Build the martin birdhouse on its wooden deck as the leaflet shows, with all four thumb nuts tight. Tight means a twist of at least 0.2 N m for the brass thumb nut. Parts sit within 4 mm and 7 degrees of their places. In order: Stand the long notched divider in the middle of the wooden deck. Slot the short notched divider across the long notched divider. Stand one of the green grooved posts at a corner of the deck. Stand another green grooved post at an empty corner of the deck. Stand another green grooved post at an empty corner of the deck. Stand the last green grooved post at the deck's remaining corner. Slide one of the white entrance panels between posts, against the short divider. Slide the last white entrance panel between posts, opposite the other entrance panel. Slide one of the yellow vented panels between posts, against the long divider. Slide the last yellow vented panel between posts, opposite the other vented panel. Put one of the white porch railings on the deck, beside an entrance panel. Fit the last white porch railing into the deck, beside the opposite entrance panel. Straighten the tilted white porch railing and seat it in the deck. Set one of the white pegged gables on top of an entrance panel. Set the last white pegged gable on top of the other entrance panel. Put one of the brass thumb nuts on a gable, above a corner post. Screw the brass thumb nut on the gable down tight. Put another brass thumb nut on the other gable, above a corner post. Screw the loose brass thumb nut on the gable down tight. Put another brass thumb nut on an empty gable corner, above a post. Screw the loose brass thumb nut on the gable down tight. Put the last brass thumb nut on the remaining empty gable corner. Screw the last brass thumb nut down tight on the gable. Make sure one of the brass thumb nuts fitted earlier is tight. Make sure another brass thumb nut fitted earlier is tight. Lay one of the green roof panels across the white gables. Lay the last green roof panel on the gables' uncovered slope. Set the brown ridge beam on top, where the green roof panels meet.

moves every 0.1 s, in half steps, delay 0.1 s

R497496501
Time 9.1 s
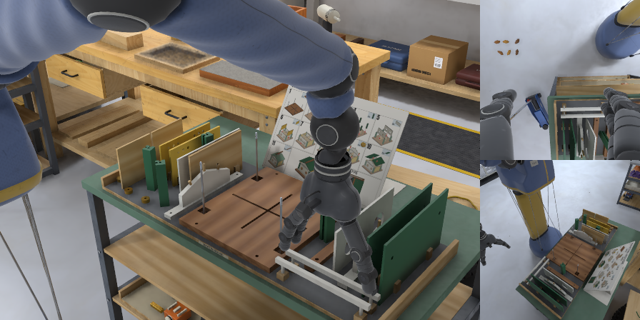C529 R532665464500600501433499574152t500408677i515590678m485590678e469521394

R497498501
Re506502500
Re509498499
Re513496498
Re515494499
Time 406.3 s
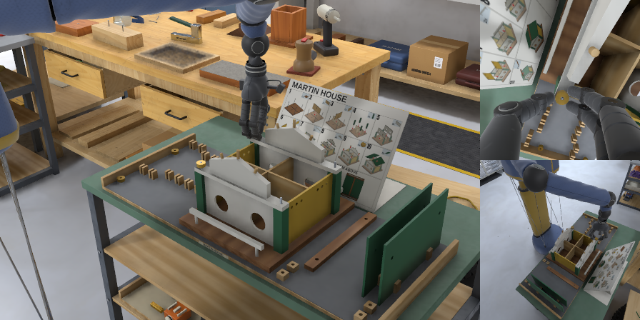C529 R505689650501600499474499403021t500478676i515522678m485522678e505554552

R498496499500506500500i500496500m500495500
R500496500500560500500t500501499i500499499m500498499
R501498498501590498500t500506497i500496497m500495497
R499498497501598498500t500510495i500493497m500491496
R499496497500598500500t500511495i500492497m500489496e502532488
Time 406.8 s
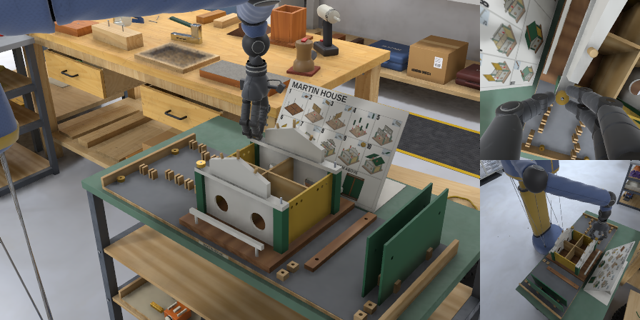C529 R505689649501600499441500420015t500481676i515519677m485520678e506560549

R497494497500596500500t500511495m500489496
R497494497501596498500t500508497i500494498m500492497
R497494497501596498500t500503499i500498499m500497499
R497494497500590500500t500499500i500501500m500501500
R496496499500530500500t500498500i500503500m500502500e499508504
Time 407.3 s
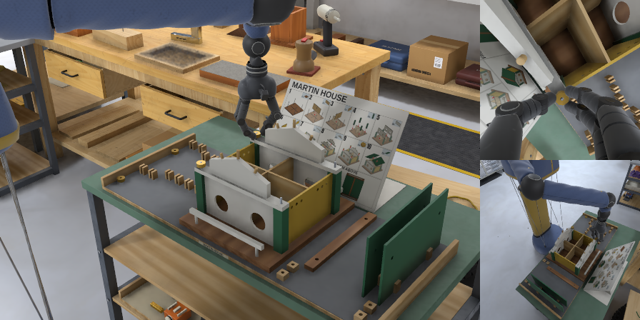C529 R505689648500600500400500499015t500481676i515518677m485520678e507568545

R497494503500452500500t500497500i500503500m500502500
R496496505500412500500t500498500m500502500
R496498505500402500500
R497498503500402500500e496474522
R497496503500402500500
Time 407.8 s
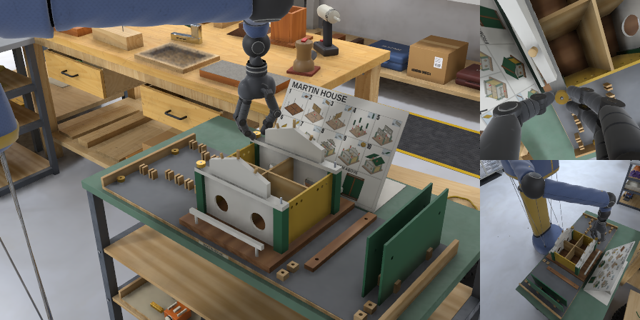C529 R505689649500600500415500447021t500478676i515522677m485523678e506561548

R493498502500402500500
R495498502500402500500e495470521
R496498501500420500500t500503501i500502501m500495500
R496494501500454500500
R496496499500480500500m500495500
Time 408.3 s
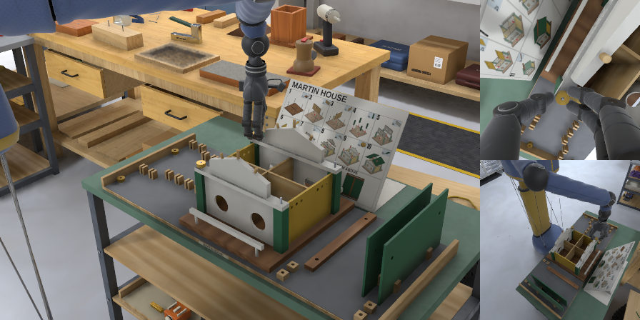C529 R505689650500600499482499402020t500479676i515522678m485521678e505554552

Rt500501499i500498499m500498499
Rt500504498i500495499m500496498
R497496501
R497496501t500506498i500495499m500495498
Rt500506498i500495499m500494498
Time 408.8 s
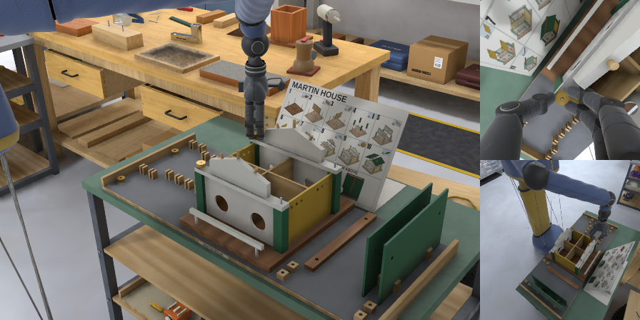C529 R505689650500600499487499401016t500481676i515520678m485520678e505554552

R497496501501504498500t500508497i500494498m500492497
R498496499501538498500i500494498
R501496498500578500500t500508497i500493498m500491497
R501496498500596500500t500509497
R499494497500598500500t500510496i500492497m500490497e503532492
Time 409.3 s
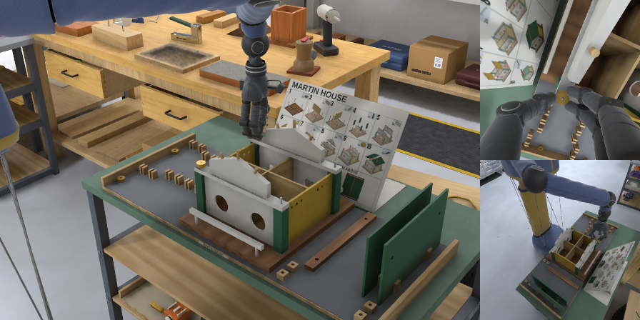C529 R505689650500600499442500419014t500482676i515519677m485519678e506559549

R499494497500596500500t500512495i500491497m500489496
R497494497501596498500i500491497
R498494495501596498500t500507497i500495498m500494498
R498494495500596500500t500501500i500499500m500499500e501530492
R497494497500572500500t500498500i500502500m500502500
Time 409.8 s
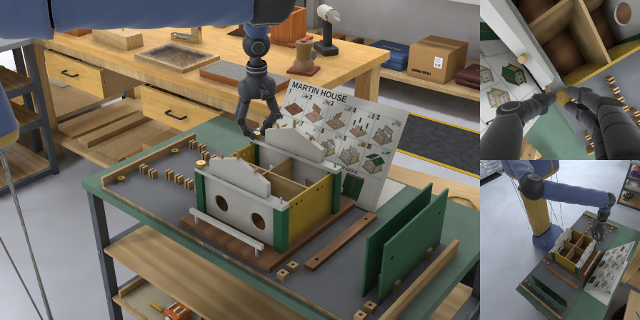C529 R506689649500600500400500498015t500482676i515519677m485520678e507567545

R496494499500498500500t500497500i500503500m500503500
R497496503500432500500t500497500i500503500
R496498505498406499500m500502500
R496498505498402499500t500498500i500501500m500501500e494468523
R495498502500402500500t500498500
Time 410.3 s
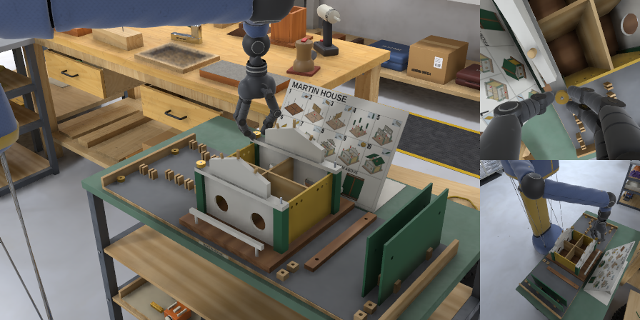C529 R505689649500600499414500449022t500478676i515522678m485523678e506562548

R495496502500402500500t500498500
R495496502500402500500t500498500
R495498502500404500500t500502501i500499501m500497500
R496498501500432500500t500504501i500496501m500495500e497476516
R496496501500468500500t500504500i500496500m500495500
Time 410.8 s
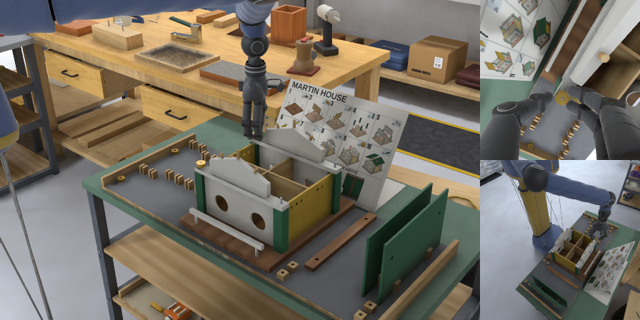C529 R505689650501600499482499402021t500478677i515522678m485521678e505554552

R498496499500522500500t500501500i500499500m500499500
R500496500500572500500t500504498i500497498m500497498
R501496498500596500500t500509496i500493497m500493497
R499498496500598500500t500513494i500490496m500489496
R499496497501596498500
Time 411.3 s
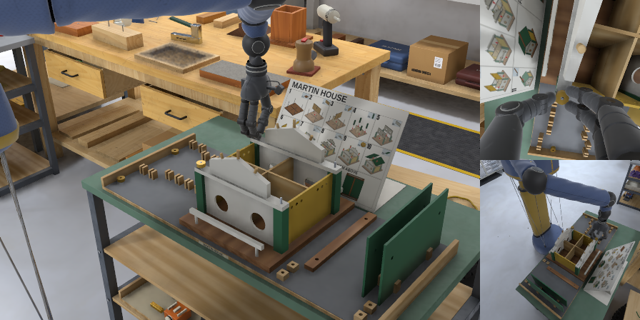C529 R505689649500600500423500436014t500482675i515518677m485519678e506561549

R497494497501596498500t500512495i500491497m500489496e502530488
R497496497500596500500t500511496
R497496497500596500500
R497494497500588500500
R497494497500552500500
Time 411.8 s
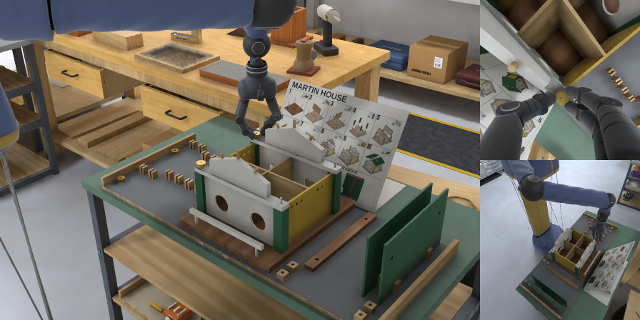C529 R505689648500600500401500512013t500482675i515517677m485519678e507569544

R496496499
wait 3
Ri500493498
Rt500505498i500496499m500495498
Rt500499500i500501500m500501500
Rt500498500i500501500m500502500
Rt500497500i500503500m500503500
hold
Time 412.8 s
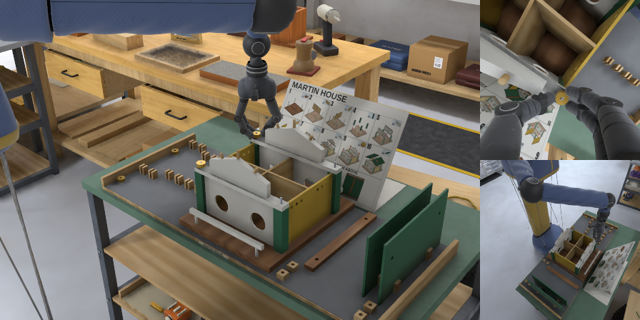C529 R505689648500600500402500518019t500479676i515520677m485522678e507570544

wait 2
Rt500499500i500501500
R497498501500474500500t500498500i500502500e499488510
R497496503500434500500
R496494505500410500500t500498500
R496496505500404500500t500499501
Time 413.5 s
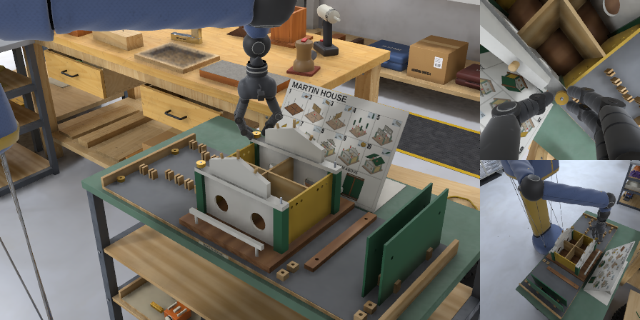C529 R505689649500600500403500476023t500477676i515522678m485523678e506565546

R497498503500404500500t500499501
R497496503500402500500e496470524
R495498502500402500500
R495496502500402500500
R496496501500414500500t500505500i500496500m500496500
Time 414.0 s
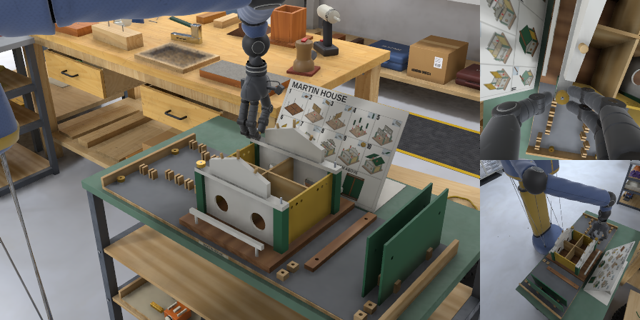C529 R505689649500600499462499407024t500476677i515523678m485523678e505557551

R497496503500446500500
R496498499500488500500t500505500m500496500
R498496499501544498500t500501500i500501500m500500501
R501496498501586498500t500504498i500498499m500497499e502528488
R499498497500598500500t500509496i500494498m500492497
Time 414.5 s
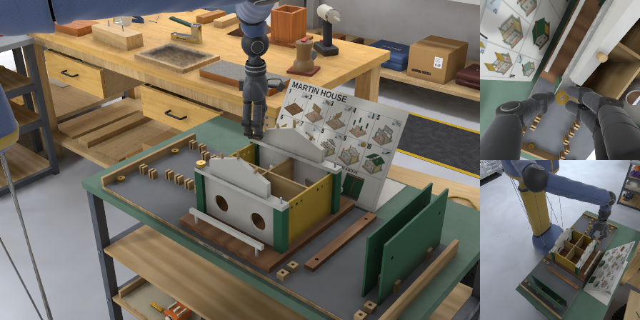C529 R505689649501600499453500412018t500480677i515520678m485521679e506558550

R499496497500598500500t500514494i500490496m500489495
R497498497500596500500t500512495i500491497
R497496497501596498500t500512495m500490496e501528490
R497496497501596498500i500492498m500490497
R495496496500596500500
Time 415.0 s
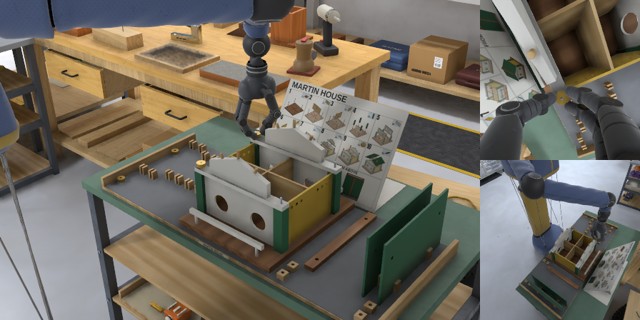C529 R506689649500600500401500485013t500482675i515518677m485519677e506566546

R497496497500574500500
R496496499500534500500
hold
hold
Rt500509497i500494498m500492497
Rt500503499i500498499m500497499
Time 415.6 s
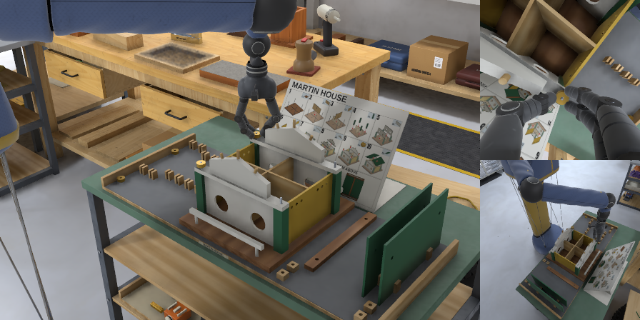C529 R505689648500600500402500518015t500481676i515518677m485520678e507569544

Rt500499500i500501500m500501500
Rt500498500i500502500m500502500
Rt500497500i500503500m500503500
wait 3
R498498499500494500500
R497496501500460500500i500501500
R497496503500422500500t500498500i500502500e498478518
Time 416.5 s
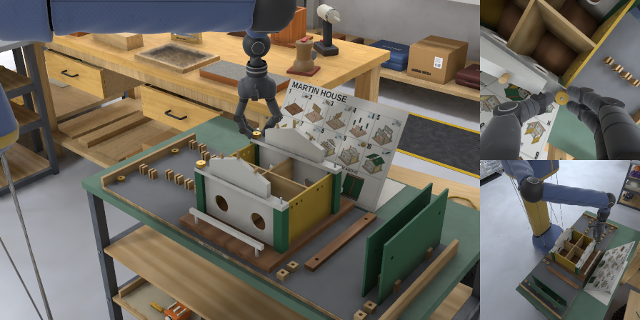C529 R505689648500600500401500512021t500478676i515521677m485523678e507568545

R496496505500406500500i500502501
R496496505500402500500t500498501
R497496503500402500500t500498501
R497496503500402500500e495468521
R495498502500402500500
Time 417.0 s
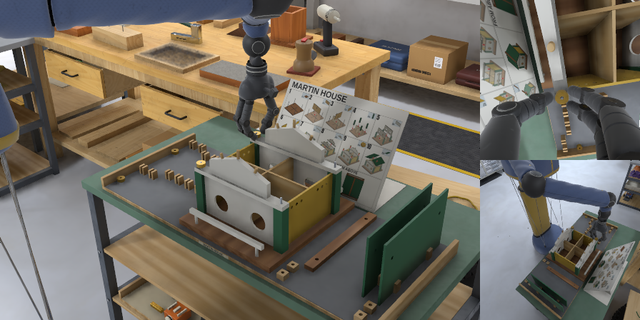C529 R505689649500600500429500429024t500476677i515523678m485523678e506560549

R495496502501404498500t500501500i500499500m500499500
R496498501500426500500t500505500i500495500m500495500
R496496501500460500500
R498496499500512500500t500505500i500495500m500495500
R501496498500564500500t500501499i500498499m500499499
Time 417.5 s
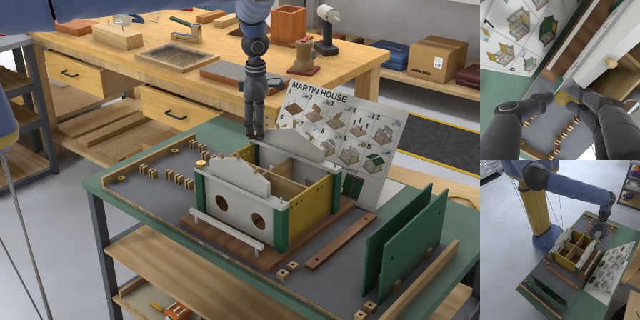C529 R505689650501600499484499401018t500480677i515520679m485520678e505555551

R501498498500592500500t500505498i500495498m500495498e503532492
R499498497501598498500t500510495i500492496m500491496
R499496497501598498500t500512495i500492497m500489496
R496496499500598500500t500512495i500492497m500487495
R497496497500596500500m500487496
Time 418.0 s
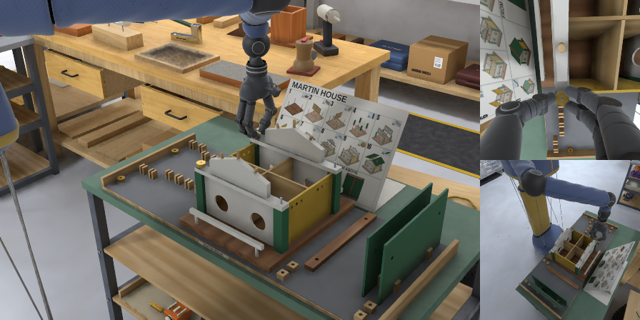C529 R506689649500600500414500448013t500482675i515516677m485520678e506564547

R497496497500596500500e501528492
R496496499500592500500
R496494499500560500500i500494498
R496496501500522500500
hold
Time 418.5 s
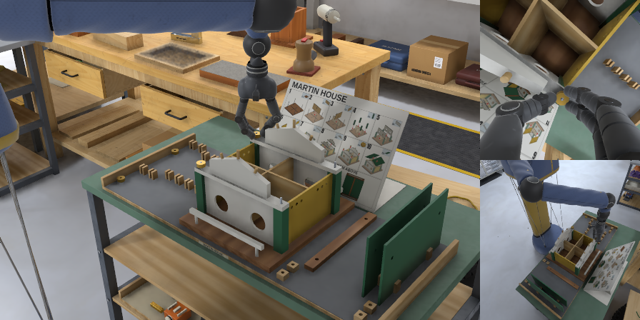C529 R505689648500600500402500518013t500483675i515515677m485521678e507569544

hold
Rt500506498i500497499m500492497
Rt500501500i500499500m500499500
Rt500499500i500501500m500501500
Rt500497500i500503500m500502500
Ri500503500m500502500
hold
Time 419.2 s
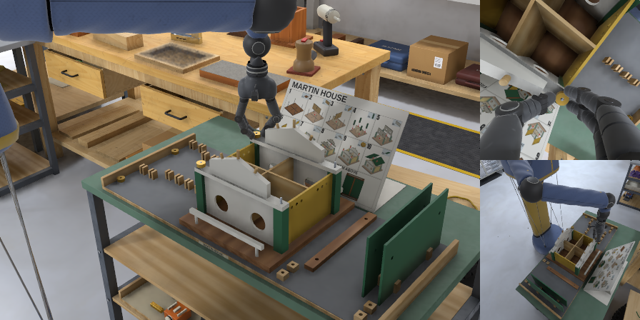C529 R505689648500600500402500519017t500480676i515517677m485523679e507569544

Ri500502500
hold
R497496501500482500500
R497496501500442500500
R497496503500412500500i500500499
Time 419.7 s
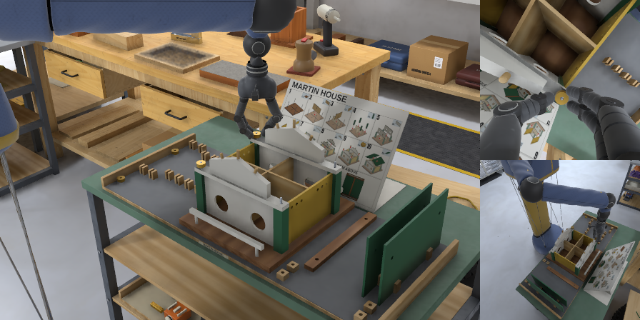C529 R505689648499600500400499507020t500479676i515520677m485524679e507568545

R496496505501404498500e497474520
R496498505501404498500i500499500
R497498503500402500500
R497496503500402500500e495470520
R495498502500402500500
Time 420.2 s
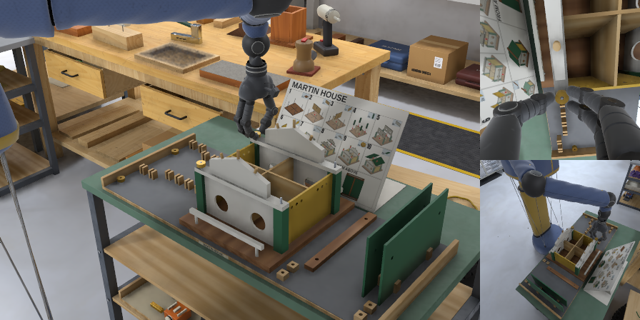C529 R505689649500600500435500424021t500479676i515521677m485524679e506559549

R495496502500408500500t500502501i500501501m500494499
R496496501500440500500i500501500m500493499
Rt500502501
R498496499500532500500t500501499i500497499m500498499
R501496498500578500500t500505497i500494498m500496498e503528492
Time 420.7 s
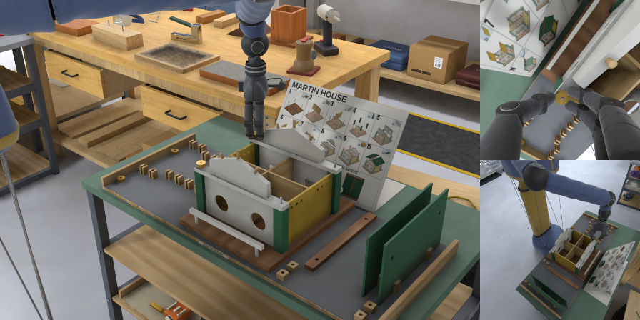C529 R505689650501600499481499402018t500480677i515521678m485520678e505556551

R501498496500598500500t500508496i500491498m500493497
R499496497501598498500t500510496m500492497
R497496497501596498500t500510496i500493498m500489496
R496496499500596500500i500495498e501534492
R496498499500598500500t500511496i500495498m500487495
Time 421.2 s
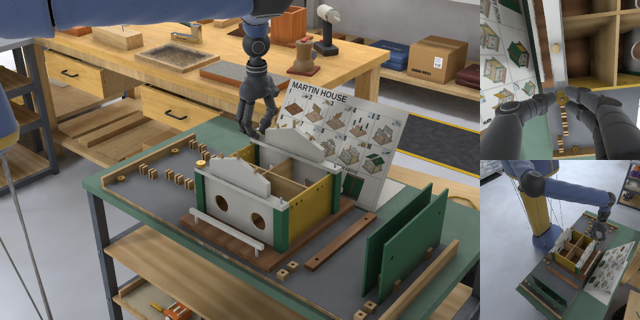C529 R506688649500600500411500455012t500483675i515515676m485520678e507565546

R494498498500598500500i500497499
R496500499500580500500t500509497m500486495e499524496
R496502501500542500500t500505498i500502501m500487496
Rt500501500i500505502m500490497
R497504503500502500500t500498501i500508503m500492498
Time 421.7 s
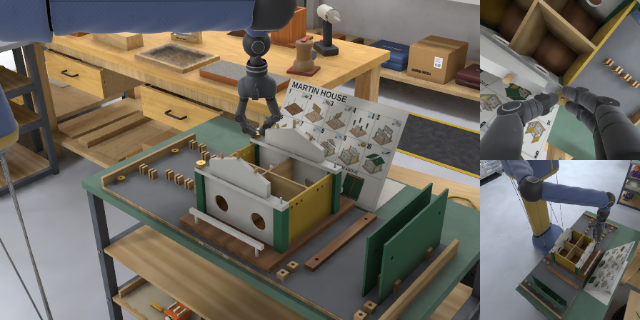C529 R505688648500600500402500518007t500486674i515512675m485520678e507568544

hold
Ri500504502m500495499
Rt500501500i500499500m500499500
Rt500500499i500498499m500502500
Rt500498500i500500499m500503500
Rt500497500i500501500m500503500
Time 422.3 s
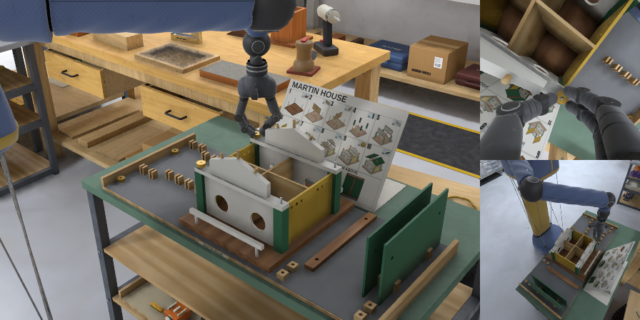C529 R505688648500600500402500519011t500484674i515514675m485522678e507569544

Ri500501500
Ri500501500
Rt500499500
R497500503500484500500i500502501
R496500505500446500500
R495500507500414500500
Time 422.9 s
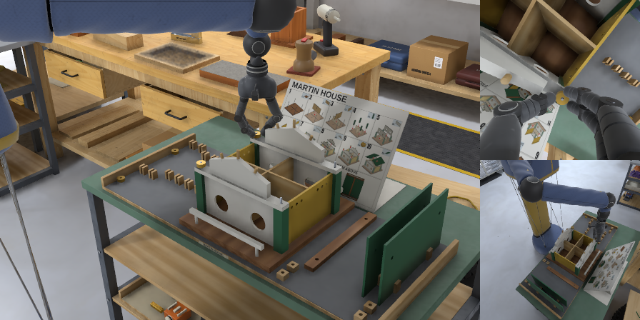C529 R506688648500600500400500509016t500481674i515515675m485524678e507568545

R496498505500402500500m500499500
R496498505500402500500t500501500e495470520
R497500503501402498500i500498500
R494498504501402498500i500497499m500499500
R492498504500402500500i500495499
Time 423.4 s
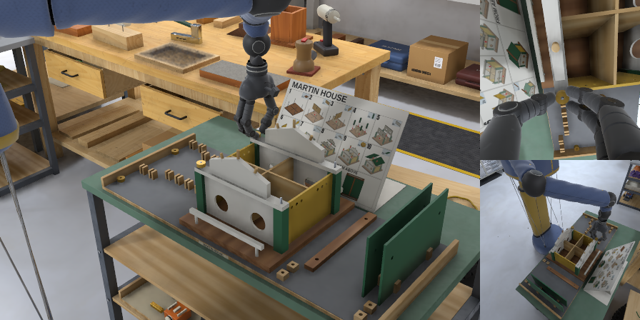C529 R505689649501600499433500426017t500481674i515519676m485523678e506560550

R492496504500410500500t500495502i500503501m500496500
R495496502500448500500m500496500e497484514
R497496503500484500500i500503501m500495500
R498498499t500499501m500500499
Rt500512496i500491498m500491497
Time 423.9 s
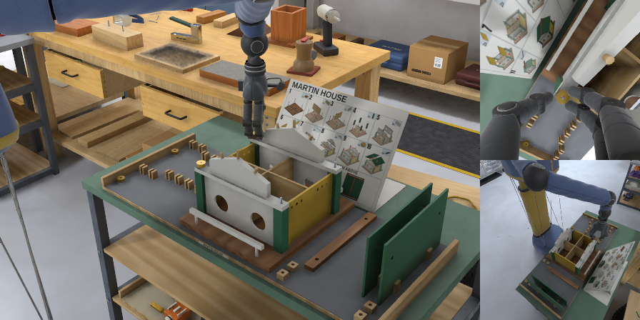C529 R505689650501600499478499402022t500476676i515523678m485520678e505555552

Rt500524490i500481494m500482493
Rt500530485i500476490m500476490
Rt500525487
R497496501500504500500t500526487i500477490m500477490
R498496499500518500500
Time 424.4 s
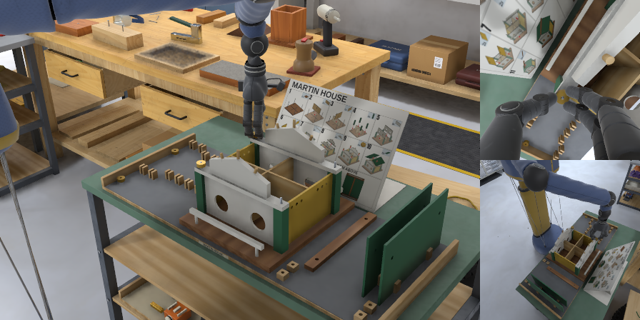C529 R505689650501600499478499403011t500484674i515519677m485517677e505556552

R498498499500530500500t500525488
R498498499500536500500
R498498499500538500500
R498498499500538500500
R498498499500538500500
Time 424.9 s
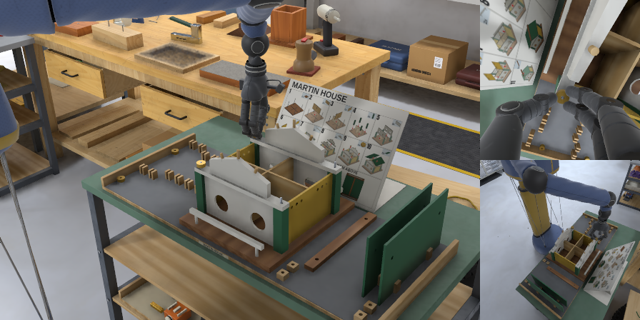C529 R505689650500600500451500413011t500484674i515518677m485517677e506559550

R498500499500538500500
R496502499500538500500t500523488i500480492m500474488
R497506501498538499500t500517491i500481492m500477490e497516503
R497506501498536499500t500518491m500477490
R497506501500522500500
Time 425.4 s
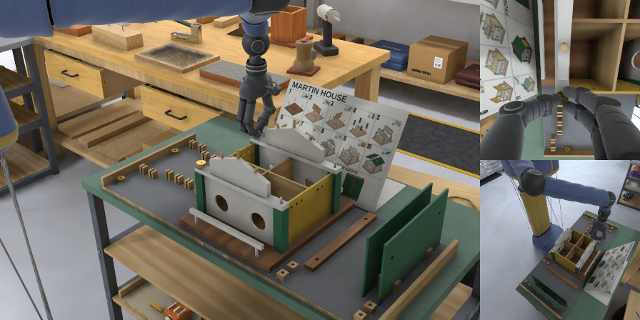C529 R505688649501600499424500435001t500491671i515514676m485516677e506561548

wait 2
Rt500517491m500477490
Rt500509496i500489495m500485494
Rt500494502i500501499m500498498
Rt500485505i500509502m500506501
Rt500482506i500510502m500507501
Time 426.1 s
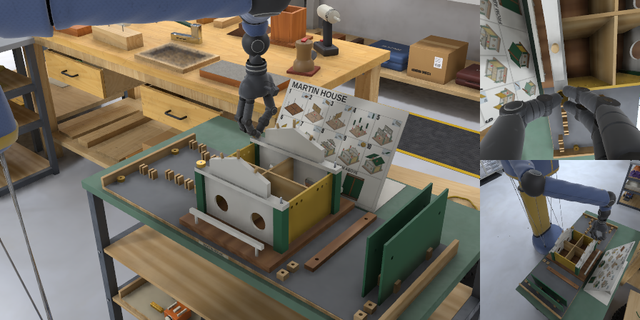C529 R505688649501600500420500440003t500491671i515515676m485518677e506562548

Rt500480506i500511502m500507501
Rt500478507i500509502
Rt500493502i500502500m500501500
R494494500500492500500t500502500i500499500
R492494499500458500500
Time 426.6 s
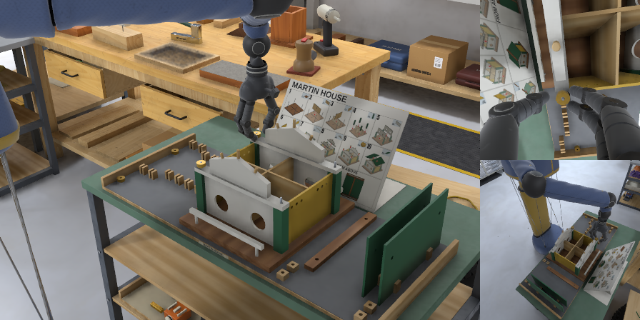C529 R506689650500600500421500438031t500471678i515525678m485524678e506562548

R492496499500424500500t500505499m500499500
R492496504500410500500i500499500e495470521
R492496506500416500500t500506500i500495500m500495500
R495496502500450500500t500506500i500498500
Rt500506500i500496499m500495500
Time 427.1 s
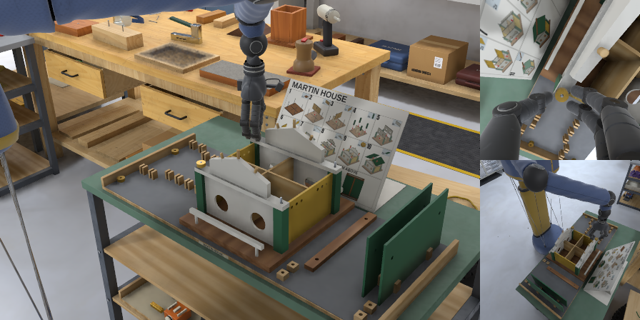C529 R504689650501600499477500403021t500478677i515524679m485521678e505555552

R500500500t500506500i500500499m500495500
Rt500501499m500495500
Rt500502500i500498500m500499500
Rt500513494i500489497m500491496
Rt500523490i500482494m500484493
R498498499500504500500t500520490i500484494m500486494
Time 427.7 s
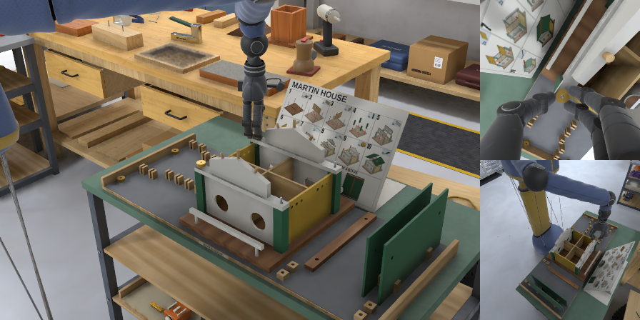C529 R504689650500600500478500403014t500483677i515522678m485516677e505555552

R499498497500516500500t500522489i500482493m500487494
R499498497500530500500t500524488i500479492m500485494
R499498497500536500500t500527486i500477491m500483493
R499498496500538500500t500530484i500475490m500481492
R499498496500538500500i500476490
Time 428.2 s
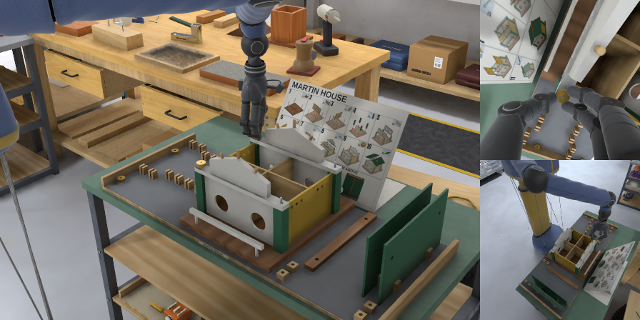C529 R504689650500600500457500410010t500484676i515521677m485514676e506558550

R499498496500540500500
R498498495498540499500
R498498495498540499500
R498498495500540500500
R498498493500536500500
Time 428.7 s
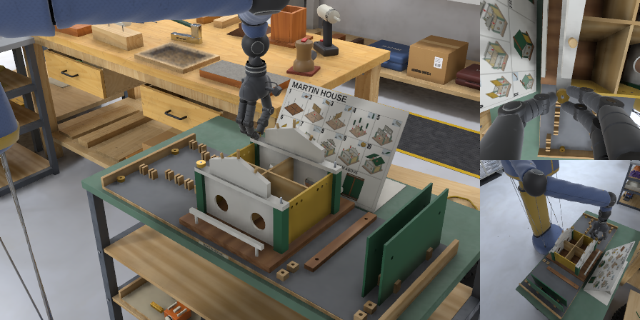C529 R505689650500600500428500430010t500484676i515520677m485514677e506562548

R496498492500522500500
R496498494
hold
R496498494498504499500
hold
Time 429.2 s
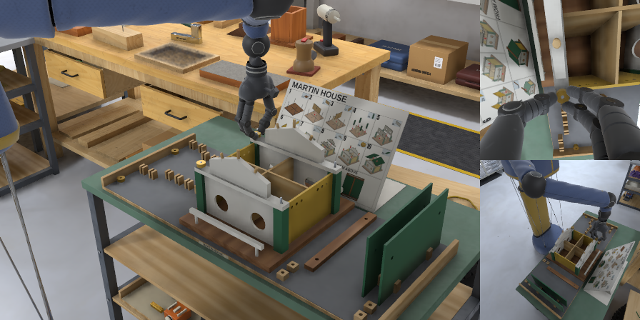C529 R505689650500600500420500439010t500484676i515520677m485514677e506563548

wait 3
Rt500528485i500479491m500483492
Rt500525487i500481493m500485494
Rt500517492i500487495m500490496
Rt500505498i500496499m500497499
Rt500499500i500501500m500501500
Rt500499500i500503500m500502500
Rt500498500i500504500m500503500
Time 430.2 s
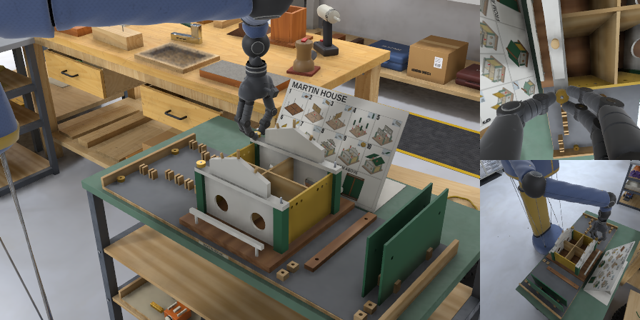C529 R505689650500600500420500440015t500480677i515520677m485516677e506563548

Rm500502500
Rt500500499i500501500
Rt500501499i500498500
Rt500497499i500499500m500505500
R496496501t500496499i500501500m500507500
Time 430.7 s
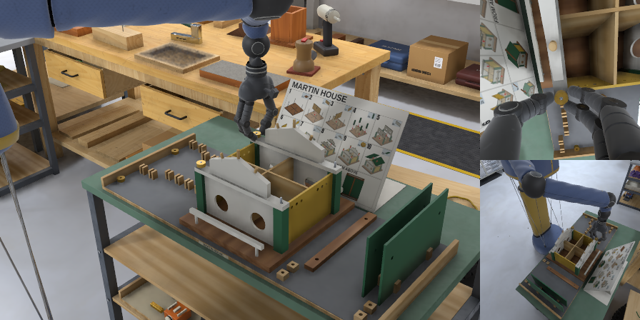C529 R505689649500600499420500441021t500477676i515522677m485520677e506563548

R496490501t500495500m500508501
R497470501t500497501i500502501m500504501e499480502
R490454505t500499501m500501501e500472506
R464456523500494500500
R438472542500490500500e484474550
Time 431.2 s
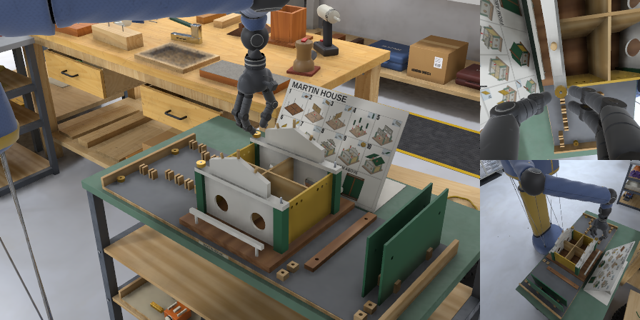C529 R502682651500600500421500439028t500474677i515525678m485525678e506558549

R424500553500488500500
R422526557500486500500e472504573
R421544555500486500500
R424540553500488500500
R424542552500488500500
